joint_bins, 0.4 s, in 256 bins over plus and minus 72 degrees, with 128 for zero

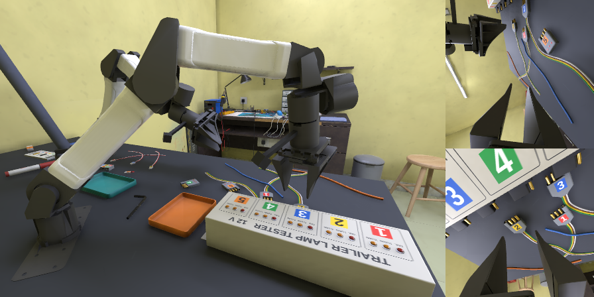R joints -11 48 49 71 83 -38, 531 -400 59, 21 8 -97, -45 89 -3, 49. L joints 50 29 104 -19 98 75, 428 -163 105, 69 -60 -40, -7 49 -87, 25. Camera 254 -734 279, 31 91 -30, 95 -33 -2

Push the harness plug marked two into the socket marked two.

125 131 126 129 115 99 165 128 128 128 128 128 128 86
